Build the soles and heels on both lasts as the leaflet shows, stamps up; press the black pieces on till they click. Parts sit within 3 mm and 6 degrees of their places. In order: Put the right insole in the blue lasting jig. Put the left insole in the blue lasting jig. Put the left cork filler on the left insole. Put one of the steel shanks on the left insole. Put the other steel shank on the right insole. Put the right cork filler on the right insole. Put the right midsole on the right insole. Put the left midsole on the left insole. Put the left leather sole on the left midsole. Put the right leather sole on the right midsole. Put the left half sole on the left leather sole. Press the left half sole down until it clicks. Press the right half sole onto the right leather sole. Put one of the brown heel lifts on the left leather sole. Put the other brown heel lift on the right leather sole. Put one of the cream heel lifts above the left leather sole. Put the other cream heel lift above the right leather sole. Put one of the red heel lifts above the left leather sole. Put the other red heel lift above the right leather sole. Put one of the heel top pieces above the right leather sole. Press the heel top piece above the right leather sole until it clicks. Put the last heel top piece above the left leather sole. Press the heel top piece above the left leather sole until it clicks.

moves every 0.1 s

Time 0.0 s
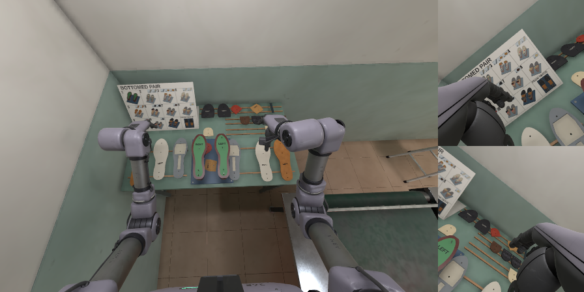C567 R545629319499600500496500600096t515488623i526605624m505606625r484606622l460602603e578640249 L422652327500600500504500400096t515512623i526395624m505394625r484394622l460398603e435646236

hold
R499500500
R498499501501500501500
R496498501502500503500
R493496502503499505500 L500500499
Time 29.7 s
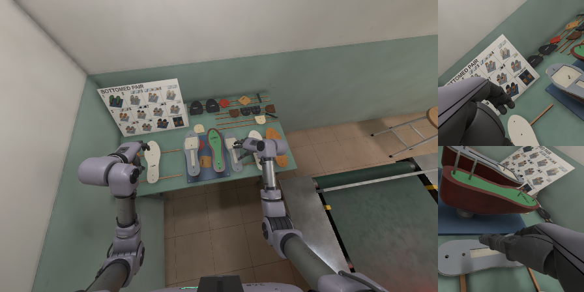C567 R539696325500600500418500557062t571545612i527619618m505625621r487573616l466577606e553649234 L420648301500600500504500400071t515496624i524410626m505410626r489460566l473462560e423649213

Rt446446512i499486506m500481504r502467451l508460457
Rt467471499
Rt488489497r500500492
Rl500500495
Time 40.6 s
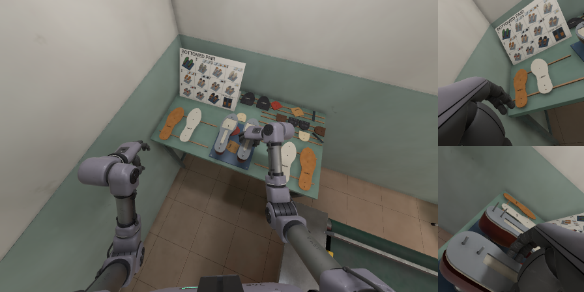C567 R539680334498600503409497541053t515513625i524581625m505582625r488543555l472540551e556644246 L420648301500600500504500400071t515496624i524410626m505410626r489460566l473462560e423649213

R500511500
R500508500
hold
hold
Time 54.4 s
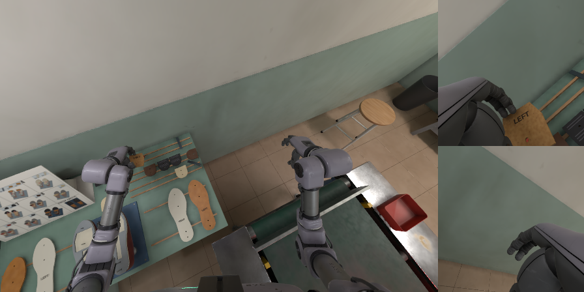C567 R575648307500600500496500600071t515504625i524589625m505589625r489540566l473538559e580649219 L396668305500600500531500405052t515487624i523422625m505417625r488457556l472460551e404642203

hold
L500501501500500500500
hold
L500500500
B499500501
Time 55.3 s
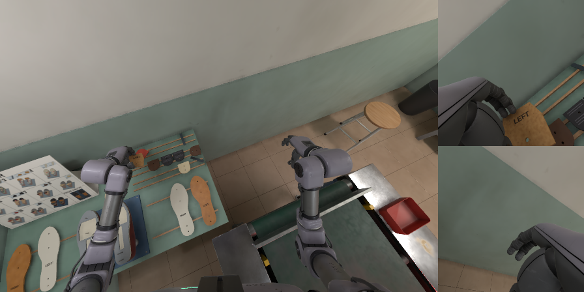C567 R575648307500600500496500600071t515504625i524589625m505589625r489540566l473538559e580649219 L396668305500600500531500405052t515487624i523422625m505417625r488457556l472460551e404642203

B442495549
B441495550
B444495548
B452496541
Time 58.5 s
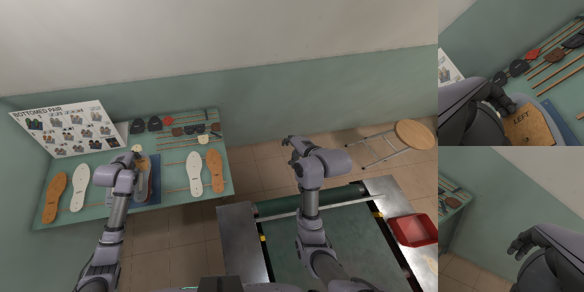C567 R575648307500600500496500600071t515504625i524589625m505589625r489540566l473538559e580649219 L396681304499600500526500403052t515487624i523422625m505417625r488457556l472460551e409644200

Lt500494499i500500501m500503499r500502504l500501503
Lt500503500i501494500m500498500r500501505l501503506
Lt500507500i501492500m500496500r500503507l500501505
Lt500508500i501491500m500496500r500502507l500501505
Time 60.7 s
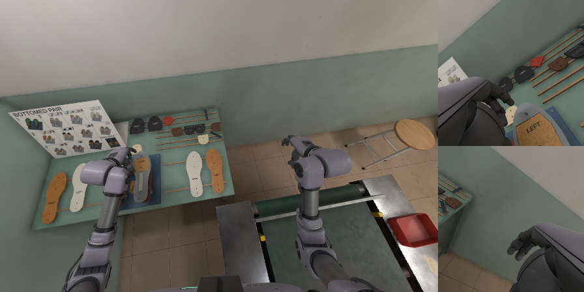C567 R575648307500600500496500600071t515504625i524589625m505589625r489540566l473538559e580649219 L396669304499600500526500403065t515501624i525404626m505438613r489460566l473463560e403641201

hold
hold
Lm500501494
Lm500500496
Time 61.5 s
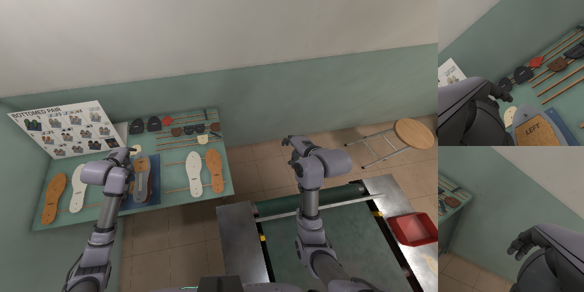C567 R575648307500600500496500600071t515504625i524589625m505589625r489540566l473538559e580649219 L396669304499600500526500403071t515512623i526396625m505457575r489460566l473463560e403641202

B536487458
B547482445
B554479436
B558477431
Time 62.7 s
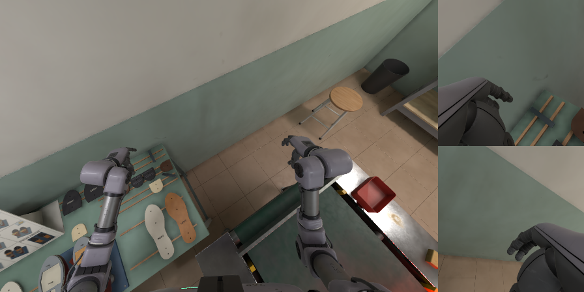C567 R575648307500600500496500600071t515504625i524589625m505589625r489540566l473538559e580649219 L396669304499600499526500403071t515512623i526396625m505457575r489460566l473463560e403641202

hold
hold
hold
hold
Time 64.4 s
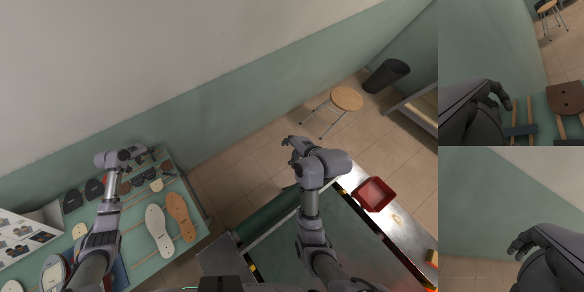C567 R575648307500600500496500600071t515504625i524589625m505589625r489540566l473538559e580649219 L399698320500600499443499418028t515483609i523425610m505457574r489460566l473462560e406641225

L502521511500519500500t501497499i500503499
L502514508500513500500t501495499i500505498m500500498r500500498l500500499
L501507504500507500500t500499500i500502500m500500499r500501500l500499500
Lt500497500m500500501r500500501l500500501
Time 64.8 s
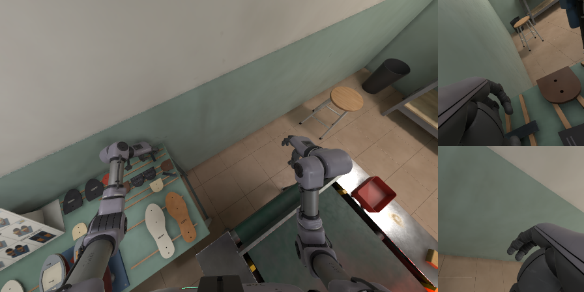C567 R575648307500600500496500600071t515504625i524589625m505589625r489540566l473538559e580649219 L400704323500600500427500432018t516477608i523431609m505457573r489460565l473462559e409638236

Lt500501500i500501500m500500501r500500501l500500501
Lt500496499i499505498m500500498r500499498l500500498
L500500500t500499500i500500501m500499500r500500499l500500499
Lt500498500i500502500m500500499
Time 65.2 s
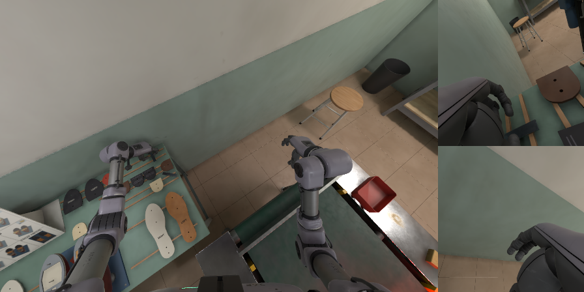C567 R575648307500600500496500600071t515504625i524589625m505589625r489540566l473538559e580649219 L400704323500600500427500432015t516475608i523434609m505456573r489460565l473462559e409638236

L499500499t500501500i500498501m500500501r500500501l500500501
Lr500500501
Lt500501500m500500501
Li500499500
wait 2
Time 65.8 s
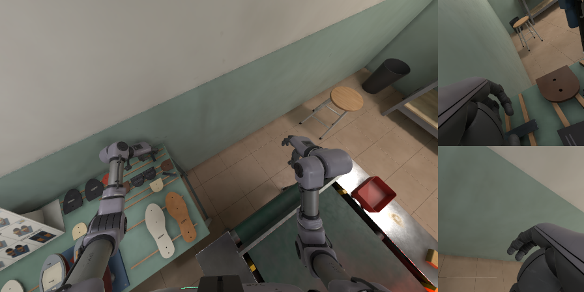C567 R575648307500600500496500600071t515504625i524589625m505589625r489540566l473538559e580649219 L400704323500600500427500432016t516475608i523432609m505456574r489460566l473462559e409638236

L500507500
L500514500
L501516500
L501514500
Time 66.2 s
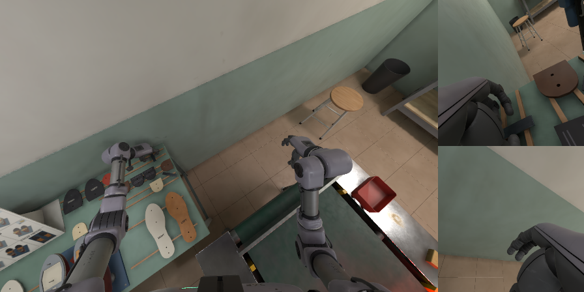C567 R575648307500600500496500600071t515504625i524589625m505589625r489540566l473538559e580649219 L400708323500600500427500432016t516475608i523432609m505456574r489460566l473462559e410638238

hold
L500503500
hold
L500500500
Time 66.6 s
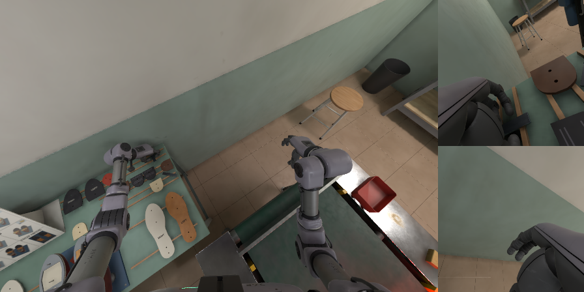C567 R575648307500600500496500600071t515504625i524589625m505589625r489540566l473538559e580649219 L400711323500600500427500432016t516475608i523432609m505456574r489460566l473462559e411637239

hold
hold
Lt500497500i500503500
Lt500495500i500505500
hold
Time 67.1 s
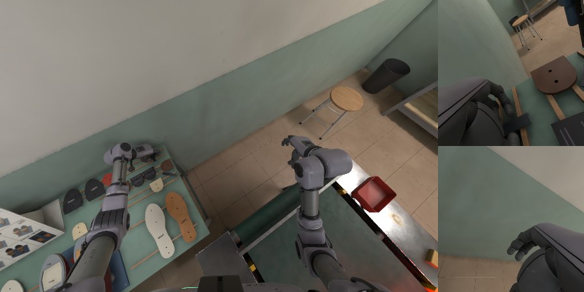C567 R575648307500600500496500600071t515504625i524589625m505589625r489540566l473538559e580649219 L400711323500600500427500432011t516472608i522436609m505456574r489460566l473462559e411637239

Li500505500
Li500505500
Lt500499500i500505500
Lt500498500i500505500
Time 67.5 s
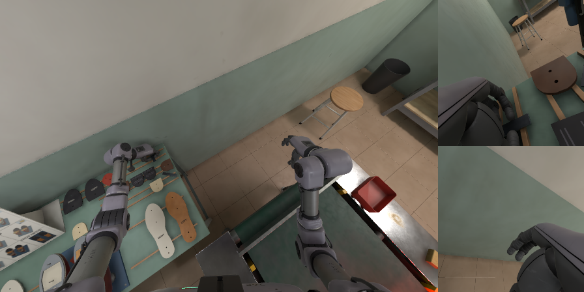C567 R575648307500600500496500600071t515504625i524589625m505589625r489540566l473538559e580649219 L400711323500600500427500432006t516470608i522441609m505456574r489460566l473462559e411637239

Lt500496500i500505500
Lt500496500i500505500
Lt500499500i500501500
Lt500497498i500503497m500500499r500500499l500500499
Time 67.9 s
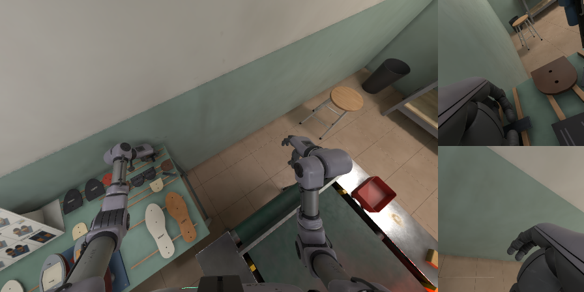C567 R575648307500600500496500600071t515504625i524589625m505589625r489540566l473538559e580649219 L400711323500600500427500432004t516469609i522444610m505456574r489460566l473462559e411637239

Lt501494497i500505496m500500497r500500497l500500497
Lt501493497i500506496
Lt501492497i500507497m500500497r500500497
Lm500500497r500500497l500500498
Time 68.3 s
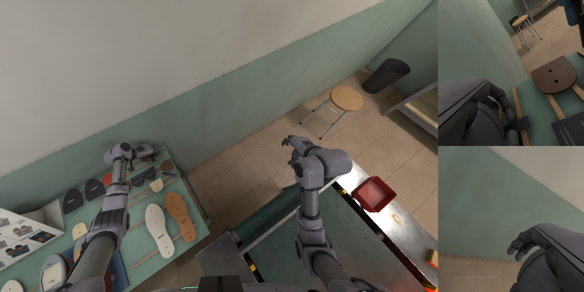C567 R575648307500600500496500600071t515504625i524589625m505589625r489540566l473538559e580649219 L400711323500600500427500432004t516469608i522444610m505456571r489460562l473462556e411637239

Lm500500497l500500498
Lm500500497r500500497l500500498
L500495498500501500500m500500497l500499498
L500484495500503500500m500500497r500499497l500499498
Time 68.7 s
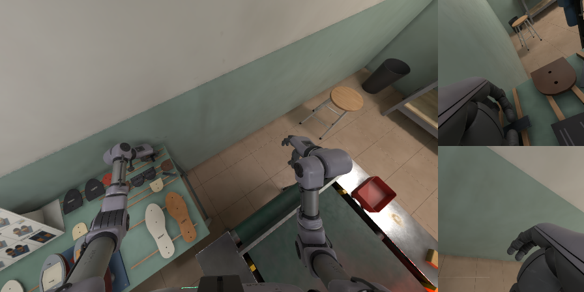C567 R575648307500600500496500600071t515504625i524589625m505589625r489540566l473538559e580649219 L400710323500600500427500432004t516469609i522444610m505456567r489460559l473462554e410638238

L499471488500506500500
L500461478500511500500m500500497r500499498l500499498
L500455469500516500500
L500452464500518500500
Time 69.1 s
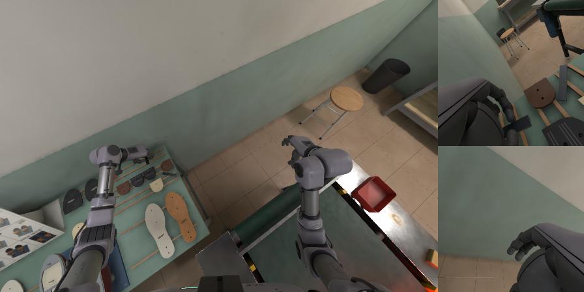C567 R575648307500600500496500600071t515504625i524589625m505589625r489540566l473538559e580649219 L400693313499600501416500446004t516469609i522444610m505456563r488459557l472460552e402638227

L500456466500517499500m500499499r500499499l500499499
L500460470499516499500
L500470477499513499500
L501478484499509499500
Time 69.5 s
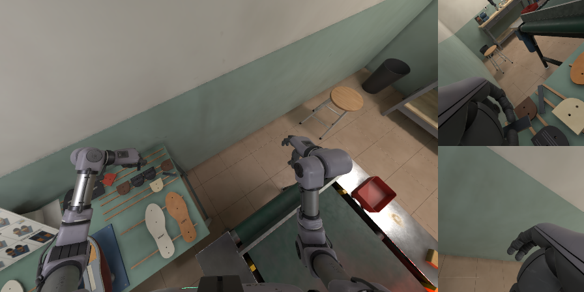C567 R575648307500600500496500600071t515504625i524589625m505589625r489540566l473538559e580649219 L400679302499600501407499463004t516469609i522444610m505455563r488458556l472460551e389631216

L500488490500505499500
L500495496
hold
hold
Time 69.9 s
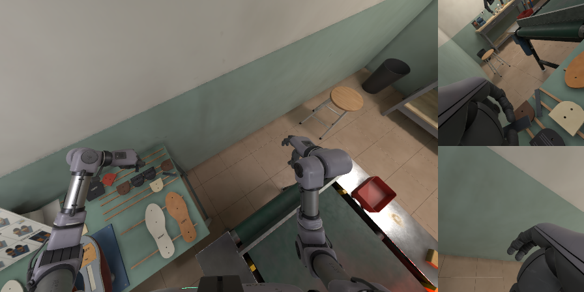C567 R575648307500600500496500600071t515504625i524589625m505589625r489540566l473538559e580649219 L400675300500600501405500467004t516469609i522444610m505455563r488458556l472460551e386628215

hold
hold
B497500503
B488502510
B476503520
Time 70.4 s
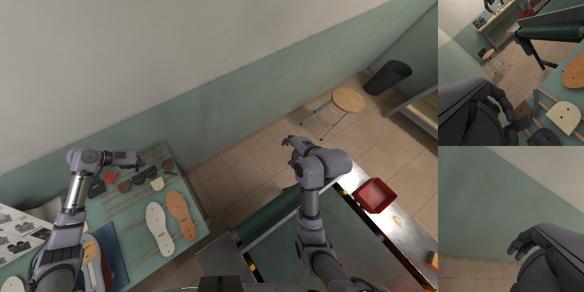C567 R575648307500600500496500600071t515504625i524589625m505589625r489540566l473538559e580649218 L400675300500600501405500467004t516469609i522444610m505455563r488458556l472460551e386629214

B463504530
B451505540
B443506547
B438506552
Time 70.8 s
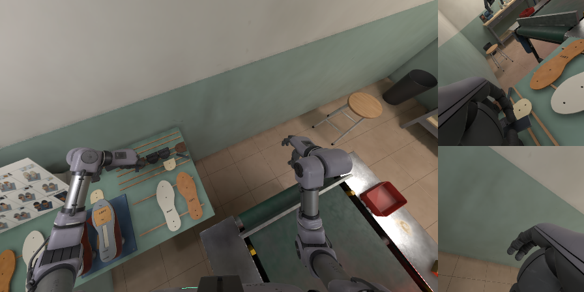C567 R575648307500600500496500600071t515504625i524589625m505589625r489540566l473538559e580649219 L400675300500600501405500467004t516469609i522444610m505455563r488458556l472460551e386628215

B435505554
B433505556
B437505553
B441505550
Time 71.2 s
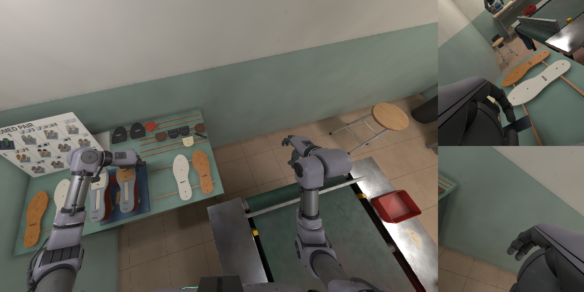C567 R575648307500600500496500600071t515504625i524589625m505589625r489540566l473538559e580649219 L400675300500600501405500467004t516469609i522444610m505455563r488458556l472460551e386628215

B450505542
B458504535
B470503525
B484502514
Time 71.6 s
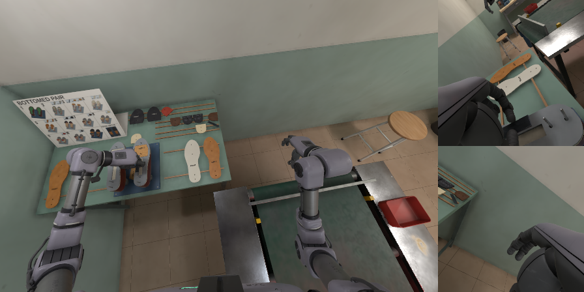C567 R575648307500600500496500600071t515504625i524589625m505589625r489540566l473538559e580649220 L400676299500600501405500467004t516469609i522444610m505455563r488458556l472460551e387628216

hold
hold
hold
hold
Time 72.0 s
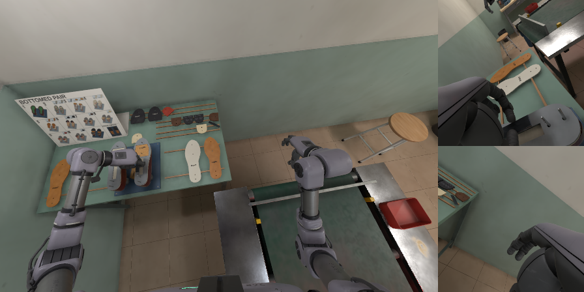C567 R575648307500600500496500600071t515504625i524589625m505589625r489540566l473538559e580649219 L400676300500600501405500467004t516469609i522444610m505455563r488458556l472460551e386628215

hold
hold
hold
L500509500
L500518500501500500500
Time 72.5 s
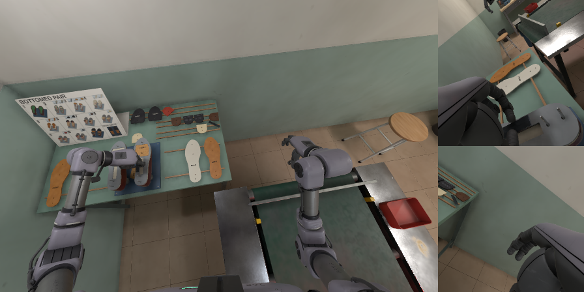C567 R575648307500600500496500600071t515504625i524589625m505589625r489540566l473538559e580649219 L400677300500600501405500468004t516469609i522444610m505455563r488458556l472460551e387629215

L500520499
L500518499501500501500
L500512500
L500508500501500500500
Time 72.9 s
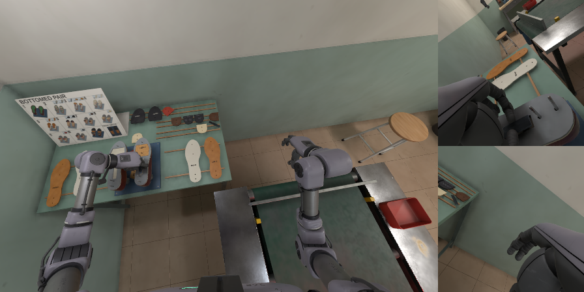C567 R575648307500600500496500600071t515504625i524589625m505589625r489540566l473538559e580649219 L400684299500600502405500467004t516469609i522444610m505455563r488458556l472460551e391632215

L500504499
hold
L500500500
L500500502
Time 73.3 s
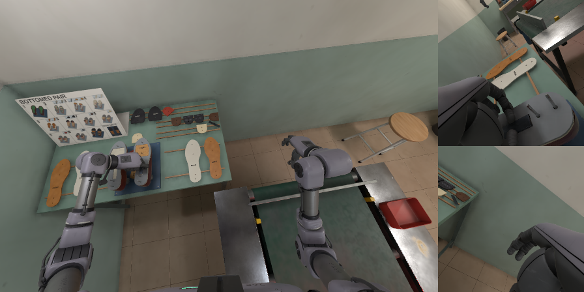C567 R575648307500600500496500600071t515504625i524589625m505589625r489540566l473538559e580649219 L400685299500600503405501468004t516469609i522444610m505455563r488458556l472460551e391632214

L500500501
hold
hold
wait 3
L501500500
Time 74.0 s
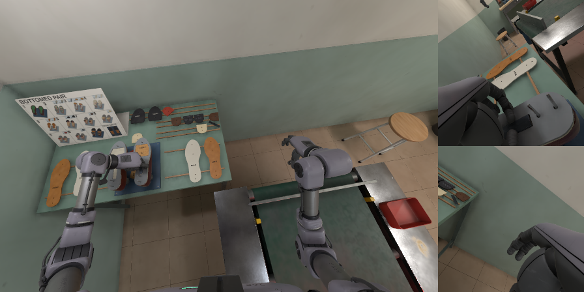C567 R575648307500600500496500600071t515504625i524589625m505589625r489540566l473538559e580649219 L400685300500600503405501467004t516469609i522444610m505455563r488458556l472460551e391632215

hold
hold
hold
Lt501496499i500504498
Lt500501500i500501500
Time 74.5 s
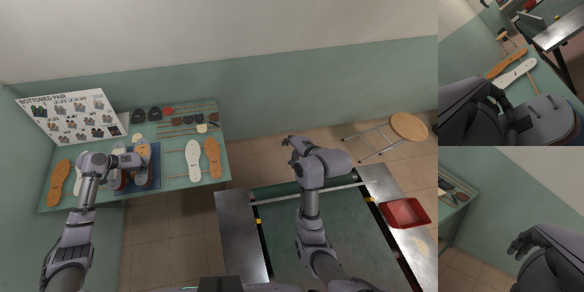C567 R575648307500600500496500600071t515504625i524589625m505589625r489540566l473538559e580649219 L400685300500600503405501467004t516469609i522444610m505455563r488458556l472460551e391632215

Li500499500
Lt500501500
Lt500501500i500498500
Lt500503500i500495500m500501502r500501502l500501502
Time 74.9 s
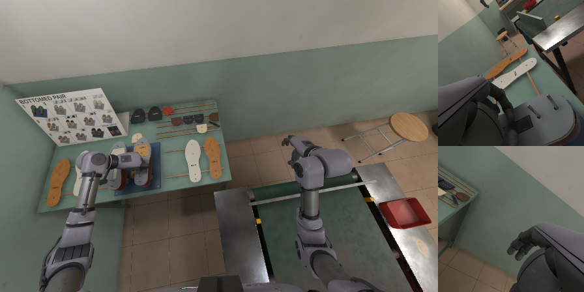C567 R575648307500600500496500600071t515504625i524589625m505589625r489540566l473538559e580649219 L400685300500600503405501467006t516470609i522442610m505455563r488458556l472460551e391632215

Lt500506500i501492500m500501505r500501504l500502503
Lt500507500i501491500m500500506r500501505l500501504
Lm500500506r500501506l500501505
Lt500501500m500500506r500501505l500501505
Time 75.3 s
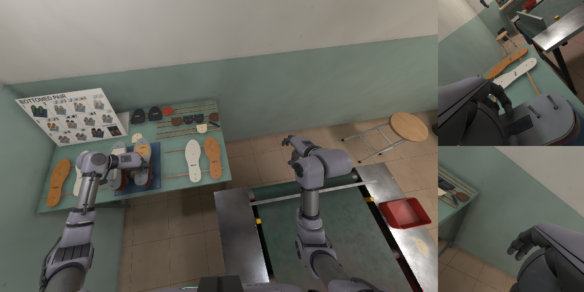C567 R575648307500600500496500600071t515504625i524589625m505589625r489540566l473538559e580649219 L400685300500600503405501468017t516477609i523433610m505456570r489460563l473461556e391632215

L500498500t500499500r500501504
L500493500t500498500m500500503l500501502
L500485500
L500477500r500500501l500500501
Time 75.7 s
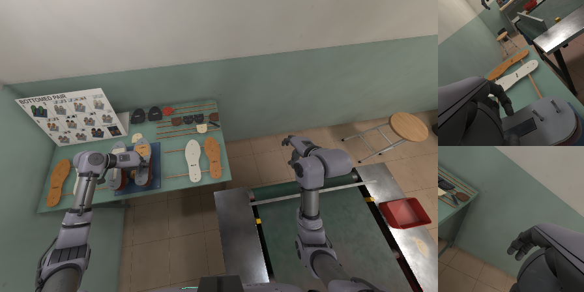C567 R575648307500600500496500600071t515504625i524589625m505589625r489540566l473538559e580649219 L400681300500600503405501467015t516475609i523433610m505456574r489460565l473463559e389631214

L500474500
L500477500
L500485500
hold
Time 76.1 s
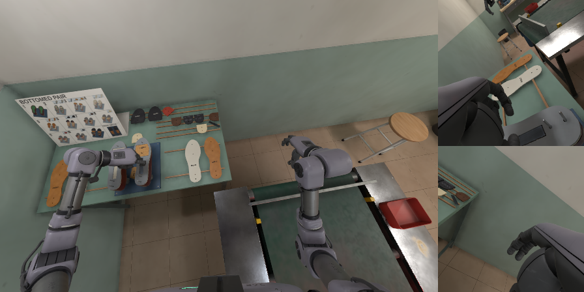C567 R575648307500600500496500600071t515504625i524589625m505589625r489540566l473538559e580649219 L400673300500600503405500468015t516475609i523433610m505456574r489460566l473462560e385627213

hold
L500500501
hold
B503497496
